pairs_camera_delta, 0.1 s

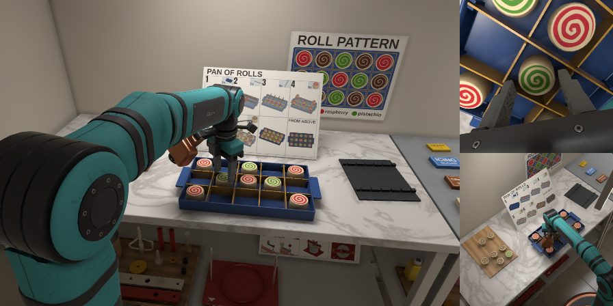R -17 58 944, -2 85 52, 62 42 -66, 55. Base. Camera 599, 2 -85 -52

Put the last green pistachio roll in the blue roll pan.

position x=-29 y=-35 z=-6 | base forward=+0 left=+0 turn_left=+0.0
